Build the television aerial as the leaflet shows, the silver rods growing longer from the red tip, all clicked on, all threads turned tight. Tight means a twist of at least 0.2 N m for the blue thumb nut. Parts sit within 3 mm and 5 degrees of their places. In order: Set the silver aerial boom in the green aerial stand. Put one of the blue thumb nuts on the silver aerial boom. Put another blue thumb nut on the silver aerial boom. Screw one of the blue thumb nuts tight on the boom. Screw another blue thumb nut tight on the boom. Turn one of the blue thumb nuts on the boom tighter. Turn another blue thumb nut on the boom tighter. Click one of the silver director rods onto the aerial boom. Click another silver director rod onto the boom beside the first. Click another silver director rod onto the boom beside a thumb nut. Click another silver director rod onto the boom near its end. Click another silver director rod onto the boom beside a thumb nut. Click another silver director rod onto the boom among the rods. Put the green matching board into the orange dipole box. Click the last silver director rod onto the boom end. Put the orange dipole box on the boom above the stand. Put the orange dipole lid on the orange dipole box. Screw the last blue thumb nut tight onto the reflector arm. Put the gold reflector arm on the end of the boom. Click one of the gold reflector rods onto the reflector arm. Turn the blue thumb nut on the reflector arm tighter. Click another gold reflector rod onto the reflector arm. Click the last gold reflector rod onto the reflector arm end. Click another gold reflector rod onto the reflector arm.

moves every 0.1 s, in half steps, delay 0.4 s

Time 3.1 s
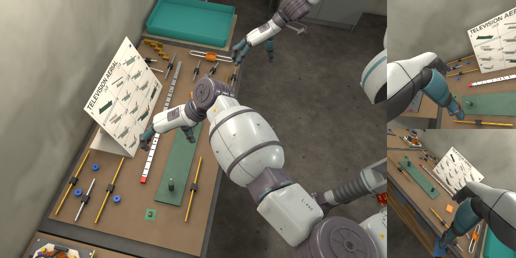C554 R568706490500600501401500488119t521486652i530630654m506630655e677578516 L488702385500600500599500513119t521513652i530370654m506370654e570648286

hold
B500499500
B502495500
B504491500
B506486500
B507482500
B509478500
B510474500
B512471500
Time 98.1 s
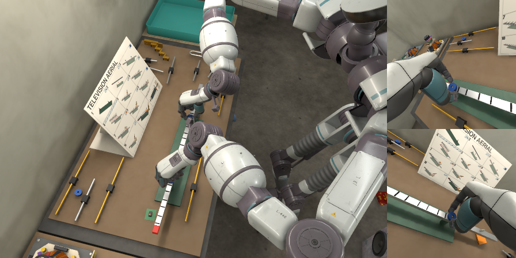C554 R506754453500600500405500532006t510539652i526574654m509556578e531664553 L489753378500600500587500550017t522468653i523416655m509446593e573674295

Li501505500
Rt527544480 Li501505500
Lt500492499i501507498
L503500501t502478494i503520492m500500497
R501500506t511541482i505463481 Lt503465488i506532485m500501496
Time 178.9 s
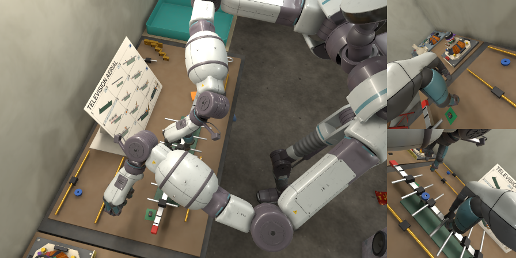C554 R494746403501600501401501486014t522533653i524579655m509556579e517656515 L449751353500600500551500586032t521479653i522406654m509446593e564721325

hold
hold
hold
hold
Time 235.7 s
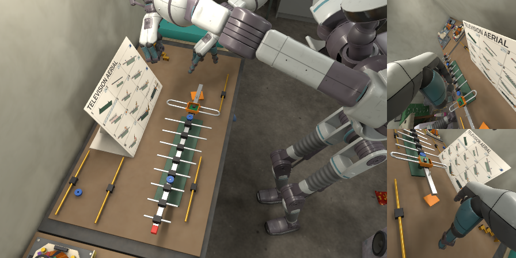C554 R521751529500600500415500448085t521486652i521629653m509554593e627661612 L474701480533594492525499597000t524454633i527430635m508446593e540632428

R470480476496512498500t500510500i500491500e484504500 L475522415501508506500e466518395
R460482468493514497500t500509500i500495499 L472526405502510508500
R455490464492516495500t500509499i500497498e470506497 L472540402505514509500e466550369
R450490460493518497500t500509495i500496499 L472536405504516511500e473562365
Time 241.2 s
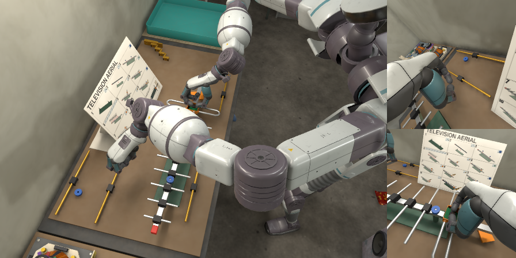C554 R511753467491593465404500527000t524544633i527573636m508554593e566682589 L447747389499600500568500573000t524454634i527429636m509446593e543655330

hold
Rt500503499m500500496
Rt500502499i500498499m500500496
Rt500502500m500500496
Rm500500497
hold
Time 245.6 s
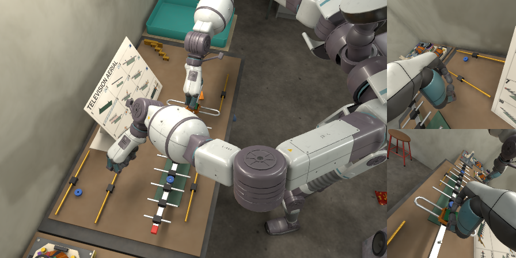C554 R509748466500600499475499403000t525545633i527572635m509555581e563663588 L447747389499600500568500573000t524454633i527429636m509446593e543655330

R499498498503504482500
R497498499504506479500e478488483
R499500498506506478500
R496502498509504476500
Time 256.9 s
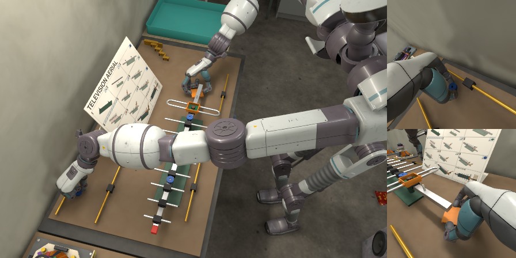C554 R515771507507585448401500486030t524523637i524593638m509554585e607668609 L402771373499600500568500573010t522464654i524423655m509444578e532686374

R467462527502504499500
R476462491500508500500
R479466461500510500500
R470466434500512500500
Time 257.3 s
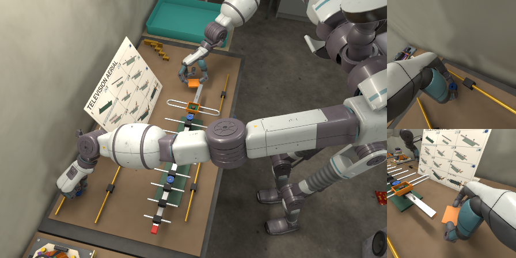C554 R509764517507585448401500486029t523523637i524592638m509554580e612666610 L402771373499600500568500573010t522464653i524423655m509444578e532686374

R457466421500514500500e431496485
R444466417501516502500
R439464420501516502500
R457470416500516500500
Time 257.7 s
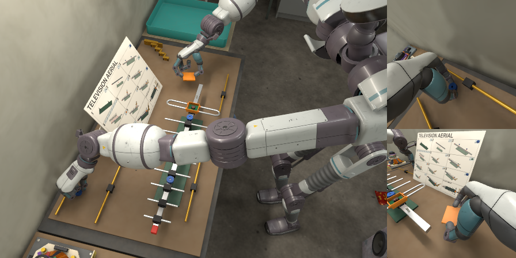C554 R503756514504585447400500492030t523523637i524592638m509555579e607666609 L403771373499600500568500573010t522464653i524423655m509444578e532686374

R482470415500516500500e430500472
R519474414500516500500e447502478
R550476417500516500500e461508481
R572486425500516500500e467510484
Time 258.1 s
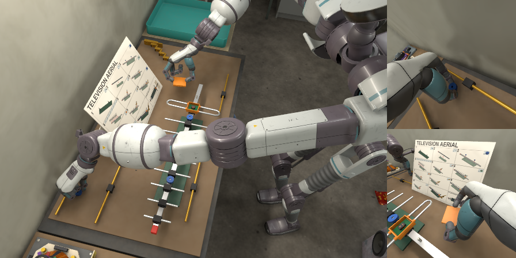C554 R491748496498585447400500504030t523523637i524592638m509555579e589666603 L402771373499600500568500573010t522464654i524423655m509444578e532686374

R575494434498514501500
R563508446500512500500
R547518458500510500500
R528526476
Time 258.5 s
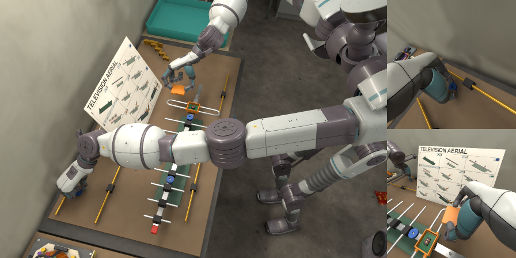C554 R497743478492585448401500516030t523523637i524592638m509555579e579667598 L402771373499600500568500573010t522464653i524423655m509444578e532686373

R511526491499502498500
R502516499
Rt502512497m500501499
hold
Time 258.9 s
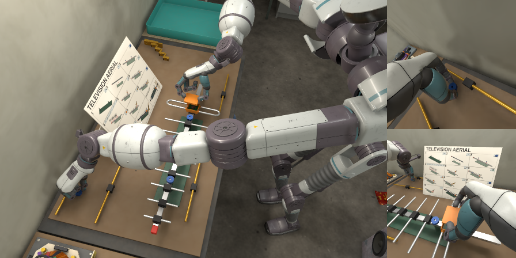C554 R509745467487585449403500524030t523523637i524592638m509555579e573671595 L402771373499600500568500573010t522464654i524423655m509444578e532686373

hold
R497506499496500498500
R496510500492502495500
R497514502490502494500
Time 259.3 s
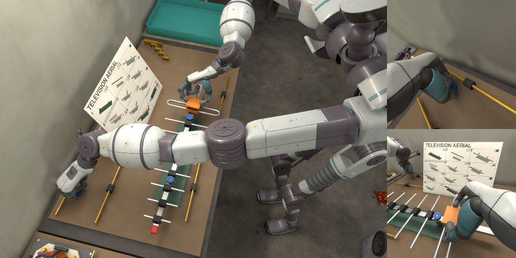C554 R510748467487585449403500525030t524523637i524592638m509556579e573672594 L402771373499600500568500573011t522464654i524423655m509444578e532686373

R497514502490500494500
R498512501
R500508500
R502506499
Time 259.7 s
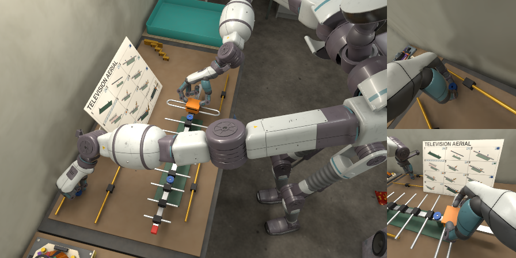C554 R509749467489583446403503526030t524523637i524592638m509556578e574673595 L402771373499600500568500573011t522464654i524423655m509444578e532686373

R501502497
R502500496
R502500496
R501502495504500502500e489498493
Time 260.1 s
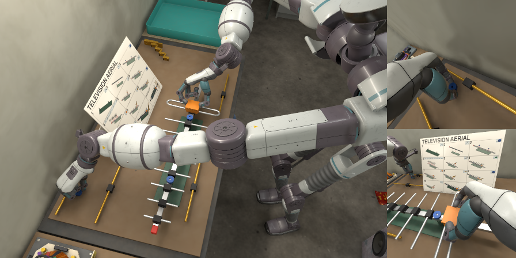C554 R509751467490581443403506525030t524523637i524592638m509556578e574674595 L402771373499600500568500573011t522464653i524423655m509444578e532686373

R501502495508500505500e484500489
R503504493510500506500
R502506496510500506500
hold
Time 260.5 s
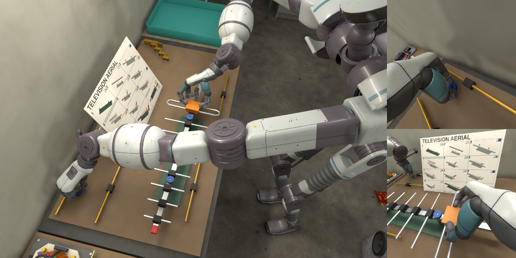C554 R509751466490582443403506525030t524524637i524592638m509556578e573674595 L402771373499600500568500573011t522464653i524423655m509444578e532686373

R501506497
hold
hold
R500508500t501517495i502483495m500500501
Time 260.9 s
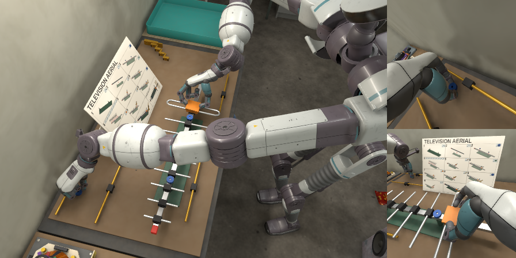C554 R509752466487585449403500525030t524524637i524593638m509556578e571674593 L402771373499600500568500573010t522464653i524423655m509444578e532686374

R500510500t502522493i503478493
R501514497t502523493
R501516497i504478492
R501520497t501523493m500500499 Lt504487497i501510497
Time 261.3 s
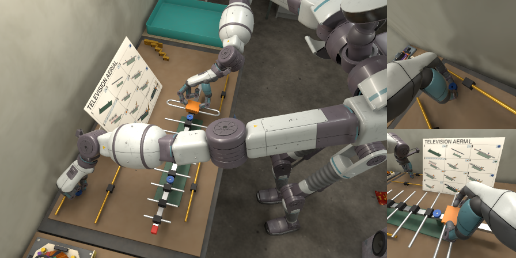C554 R509752466487585449403500525030t524524637i524593638m509556578e571674593 L402771373499600500568500573010t522464653i524423655m509444578e532686374

R498522497i504477492
R499524494
R499526494
R499528494
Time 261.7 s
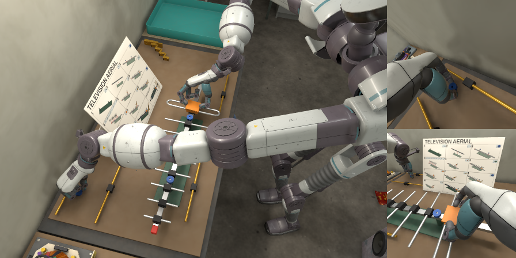C554 R510752466487585449403500525030t526524636i524593638m509556579e571675593 L403771373499600500568500573011t522464653i524423655m509444578e532686374

hold
Lt501488497
hold
R499524494t499517496i502482494
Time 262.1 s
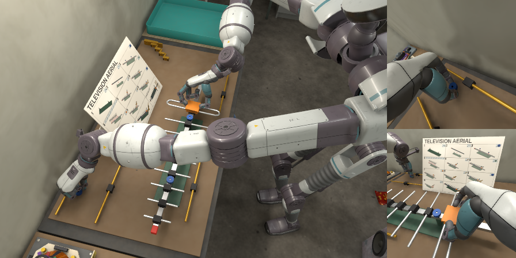C554 R510753466486585448403500525030t526524635i525593638m509556578e571675593 L403771373499600500568500573011t524464654i523423655m509444578e532686374

R500514496t500506499i501493499
R499504498500500500500t500500501i500500501
R500502500t500499502i500500502e499496498
Rt498499503i499501503
